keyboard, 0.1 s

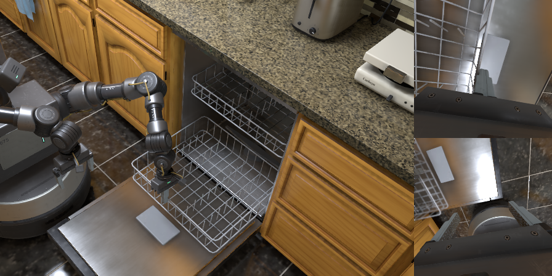R -368 1194 893, 0 100 0, -70 0 -71, 110. L -64 1450 983, 2 97 -25, -69 -17 -70, 0. Camera 1570, 6 73 68, 100 -8 0

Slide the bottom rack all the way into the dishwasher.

L> d17 w19 i3 l3
